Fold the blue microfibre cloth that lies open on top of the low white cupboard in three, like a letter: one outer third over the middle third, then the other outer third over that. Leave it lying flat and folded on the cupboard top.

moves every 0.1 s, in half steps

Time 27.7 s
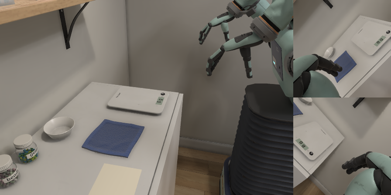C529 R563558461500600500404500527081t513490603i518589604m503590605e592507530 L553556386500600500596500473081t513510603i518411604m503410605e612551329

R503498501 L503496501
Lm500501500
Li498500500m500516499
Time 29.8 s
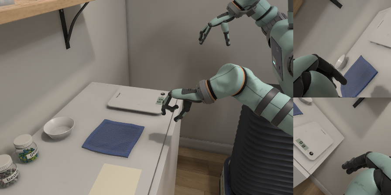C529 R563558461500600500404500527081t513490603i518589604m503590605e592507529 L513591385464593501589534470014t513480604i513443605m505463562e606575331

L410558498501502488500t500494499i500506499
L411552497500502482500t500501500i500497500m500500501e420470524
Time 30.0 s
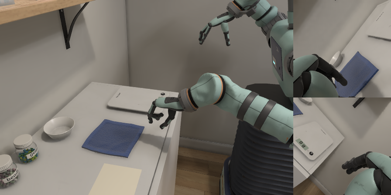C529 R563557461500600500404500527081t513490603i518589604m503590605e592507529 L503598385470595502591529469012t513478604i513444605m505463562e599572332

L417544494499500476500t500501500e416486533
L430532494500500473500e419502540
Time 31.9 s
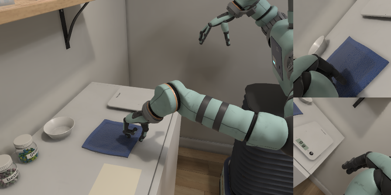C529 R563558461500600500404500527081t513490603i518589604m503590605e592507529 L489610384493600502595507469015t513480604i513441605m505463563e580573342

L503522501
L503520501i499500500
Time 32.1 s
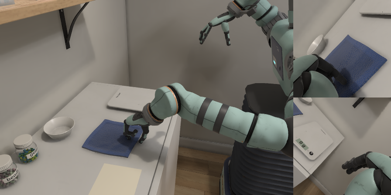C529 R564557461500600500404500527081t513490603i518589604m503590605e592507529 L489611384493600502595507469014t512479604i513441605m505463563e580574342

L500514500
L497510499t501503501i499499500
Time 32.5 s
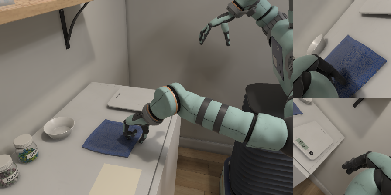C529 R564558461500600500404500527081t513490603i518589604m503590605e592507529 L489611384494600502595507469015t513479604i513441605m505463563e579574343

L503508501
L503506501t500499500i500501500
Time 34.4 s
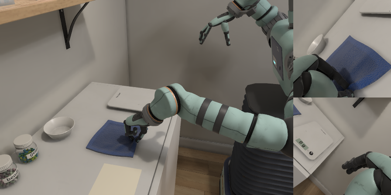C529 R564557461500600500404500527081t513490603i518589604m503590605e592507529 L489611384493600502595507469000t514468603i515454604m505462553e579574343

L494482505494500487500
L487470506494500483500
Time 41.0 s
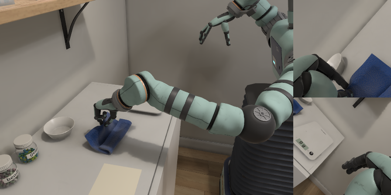C529 R564557461500600500404500527081t513490603i518589604m503590605e592507529 L466601391478597507592523470000t513467603i514453604m506462553e565576356

L545492487511500532500i502509497
L544504490511502530500t501492498
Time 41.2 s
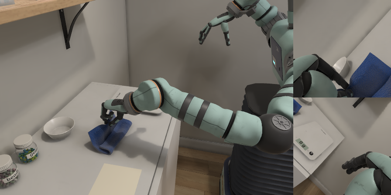C529 R563557461500600500404500527081t513490603i518589604m503590605e592507530 L470600390466593511589536471000t513467603i514452604m506462553e572577349

L540512491511502528500t501492497
L536518491511500526500i501510496
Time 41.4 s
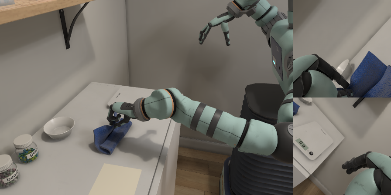C529 R563557461500600500404500527081t513490603i518589604m503590605e592507530 L474601389456589515584547472000t513466603i514452605m506462553e579580344

L530520492507500519500t501492497i501511496
L523522493504500512500
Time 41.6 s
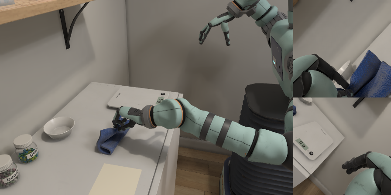C529 R563557461500600500404500527081t513490603i518589604m503590605e592507530 L476603388450585517581553473000t513466603i514452604m506462553e584584343

L516522497
L511520499
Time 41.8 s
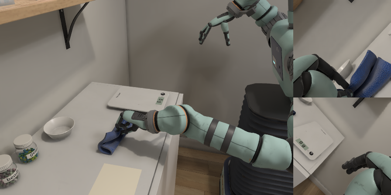C529 R563557461500600500404500527081t513490603i518589604m503590605e592507530 L478605387447583518579556474000t513467603i514452605m506462553e587587342

L506512499
hold
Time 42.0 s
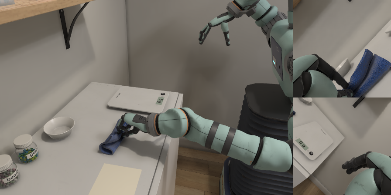C529 R563557461500600500404500527081t513490603i518589604m503590605e592507530 L479608387447583518579556474000t513467603i514452605m506462553e587588342

hold
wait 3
L501496502
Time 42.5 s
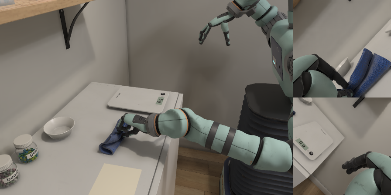C529 R563557461500600500404500527081t513490603i518589604m503590605e592507529 L479608387447583518579556474000t513467603i514452605m506462553e587588342

hold
Lt501491497
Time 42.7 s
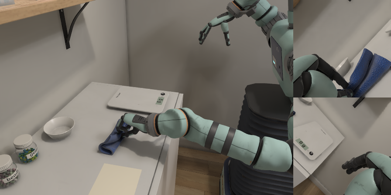C529 R563557461500600500404500527081t513490603i518589604m503590605e592507530 L479608387447583518579556474000t513466603i514452605m506462553e587588342

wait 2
L504492500501500502500t501493498i501510497
L506486499t500499500i500504499m500500503
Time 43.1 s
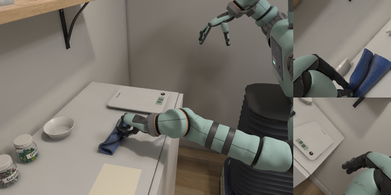C529 R563557461500600500404500527081t513490603i518589604m503590605e592507530 L479607387447583518579556474000t513467603i514452605m506462553e587588342

L510482497498500496500t500508501i499494500m500502506
L513480498495500489500t500507501i499496500m500501505
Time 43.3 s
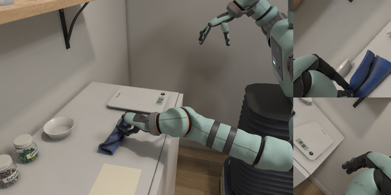C529 R563558461500600500404500527081t513490603i518589604m503590605e592507530 L480606387448584517579555474000t513468603i513451605m506463556e588586341

L518470496492500479500t500513501i499489500
L522456496490500471500t500505501i500496501m500500502
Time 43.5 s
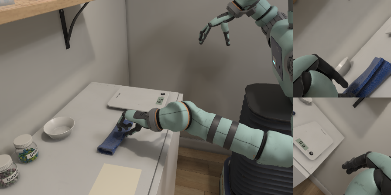C529 R563558461500600500404500527081t513490603i518589604m503590605e592507530 L481604386454587515583548472007t513474604i513447605m506463558e587580340

L526444494490500467500t500508500i500493500
L528438493489500465500t500502500i500498500m500500502
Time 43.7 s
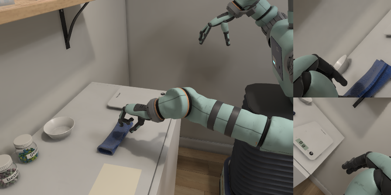C529 R563557461500600500404500527081t513490603i518589604m503590605e592507530 L484598385465593512588537471012t513478605i513443605m506464559e585570338

L528436493488500466500t500507500i500493500
L525438492488500466500t500502500i500498500m499500502
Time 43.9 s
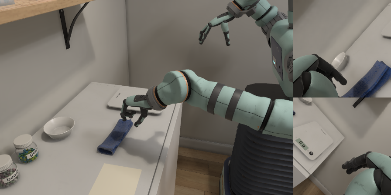C529 R563557461500600500404500527081t513490603i518589604m503590605e592507530 L487592384477597507592524470016t512481604i513441605m506463560e584561339

L518452496491500473500t500507500i500494500m499500502
L511468499495500480500t500510500i500490500
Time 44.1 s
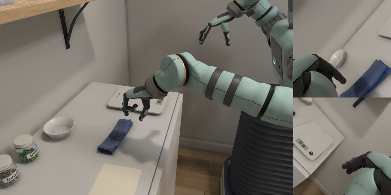C529 R563557461500600500404500527081t513490603i518589604m503590605e592507529 L490587383488599504594513469020t512483604i513438605m505464561e581557340

L506482499496500488500t500510500i500490500m500500501
hold
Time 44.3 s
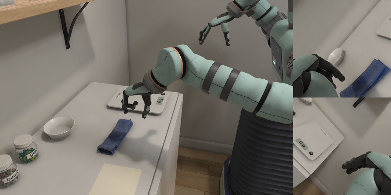C529 R563558461500600500404500527081t513490603i518589604m503590605e592507529 L490585383493600502595507469030t512490605i513431605m505464562e580556341

hold
hold
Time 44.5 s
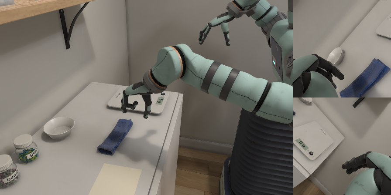C529 R563558461500600500404500527081t513490603i518589604m503590605e592507529 L490585383493600502595507469034t512492604i513429605m505464562e580556341

L504496503
hold
hold
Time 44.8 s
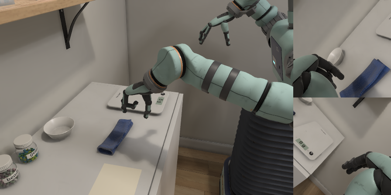C529 R563557461500600500404500527081t513490603i518589604m503590605e592507530 L490585383493600502595507469034t512493604i513428605m505464562e580556341

hold
hold
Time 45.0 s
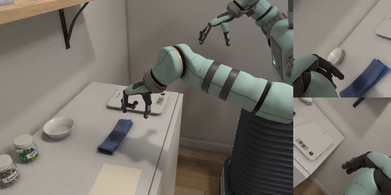C529 R563558461500600500404500527081t513490603i518589604m503590605e592507530 L490585383493600502595507469034t512493604i513428605m505464562e580556341

hold
hold
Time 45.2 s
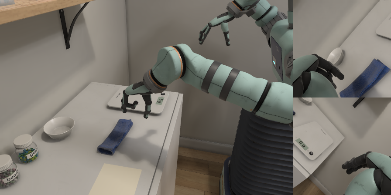C529 R563557461500600500404500527081t513490603i518589604m503590605e592507530 L490585383493600502595507469034t512493604i513428605m505464562e580556341

hold
hold
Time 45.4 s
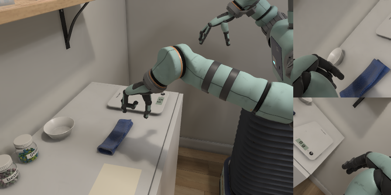C529 R563557461500600500404500527081t513490603i518589604m503590605e592507530 L490585383493600502595507469034t512493604i513428605m505464562e580556341

done
